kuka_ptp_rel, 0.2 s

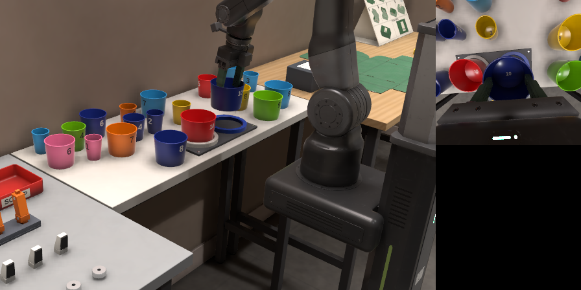R joints -2 18 110 1 43 1, 431 -53 938, 15 1 -99, 1 -100 -1, 68. Torso joints 414. Base. Camera -489 1200 1478, 54 -72 -42, -78 -62 6

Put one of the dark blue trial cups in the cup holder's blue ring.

PTP_REL {A1 1.87, A2 3.44, A3 1.31, A4 0.49, A5 -4.74, A6 -2.24}
GRIP(72.2)
